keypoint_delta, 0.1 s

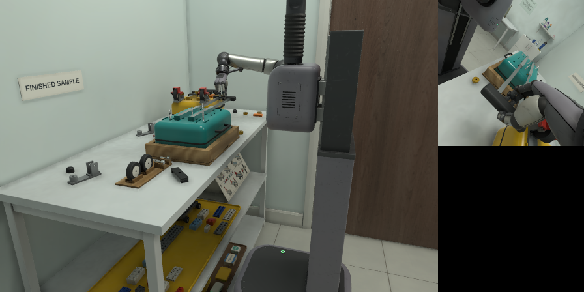R 19 248 1499, 9 99 -10, -33 -6 -94, 18, tips 13 23 105, 21 54 105, 5 53 105, -8 37 46. Base. Camera 1153, 0 31 95, 100 1 0

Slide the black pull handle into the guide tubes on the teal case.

R486477478502498500513503527t499516495i499493498m500489495r500500500 B500500500
